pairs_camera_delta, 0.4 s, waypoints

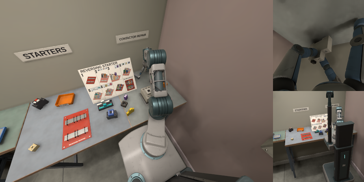R 126 -274 1028, 13 12 98, -69 -70 18, 12, tips 0 -16 156, 115 0 146, 0 15 155, -115 0 146. Base. Camera 696, 0 -63 -78

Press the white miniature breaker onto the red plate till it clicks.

position x=-23 y=+9 z=-73 rotation rx=+0.1 ry=-3.8 rz=-4.7 grip=-12 thumb thumb_x=+0 thumb_y=+24 thumb_z=-15 index index_x=-11 index_y=+0 index_z=+7 middle middle_x=+0 middle_y=-34 middle_z=-26 ring ring_x=+11 ring_y=+0 ring_z=+7 | base forward=+0 left=+0 turn_left=+0.0
